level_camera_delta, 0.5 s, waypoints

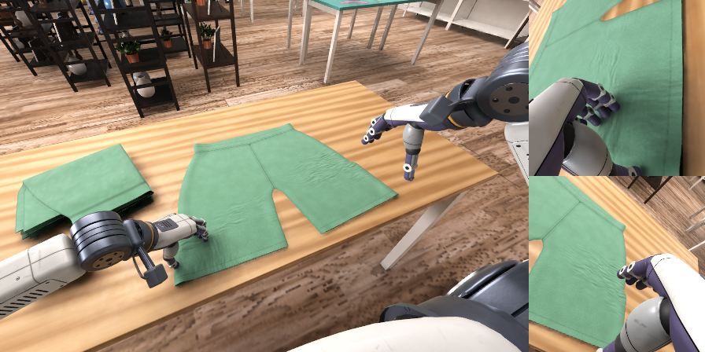R 249 316 355, 0 100 0, -38 0 92, 96, tips 15 -12 123, 21 106 124, 4 106 125, -13 107 122, -28 104 102. L -180 532 255, 1 100 1, -61 1 -79, 71, tips 15 -5 124, 21 -91 125, 4 -90 125, -13 -86 121, -27 -86 109. Base. Head -22 47. Camera 547, 0 73 69, 100 0 0

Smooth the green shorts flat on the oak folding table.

R500500500 L498499497500500500488t500489500i500506501m500502501r500501500l500499500
